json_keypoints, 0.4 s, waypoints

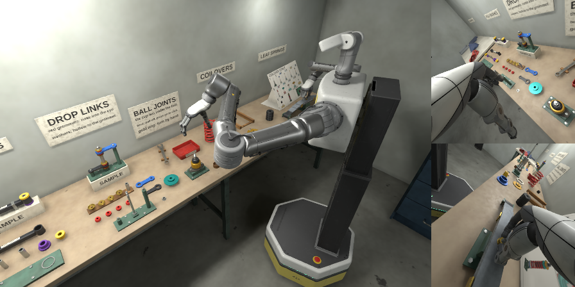R 287 -748 78, -1 -1 -100, 42 91 -1, 4, tips 17 35 122, 19 64 122, 7 47 76, -11 44 68. L 589 341 369, 0 0 -100, -67 -74 0, 104, tips 9 10 133, 25 -112 135, 6 -113 135, -11 -113 131. Base. Camera 27 1125 987, 41 -69 -60, -88 -48 -5
{"right": {"points": [287.6, -746.9, 198.4, 281.5, -758.6, 78.5, 291.8, -736.4, 78.3], "thumb": [17.2, 35.1, 121.6], "index": [19.4, 64.4, 121.9], "middle": [6.8, 47.1, 76.0], "ring": [-10.8, 43.6, 68.0]}, "left": {"points": [589.2, 340.7, 488.9, 547.4, 295.3, 368.8, 630.2, 387.1, 368.9], "thumb": [8.8, 9.9, 133.1], "index": [24.9, -112.4, 134.9], "middle": [6.5, -112.6, 135.3], "ring": [-11.3, -113.2, 131.3]}, "base": [0.0, 0.0, 0.000]}

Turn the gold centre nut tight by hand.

{"right": {"points": [285.1, -749.3, 198.2, 274.2, -751.8, 78.3, 293.7, -747.4, 78.1], "thumb": [18.1, 46.5, 117.9], "index": [20.2, 56.3, 118.6], "middle": [6.9, 47.2, 71.0], "ring": [-10.8, 44.6, 62.9]}, "left": {"points": [588.6, 340.6, 489.2, 546.8, 295.2, 369.2, 629.7, 387.0, 369.3]}}
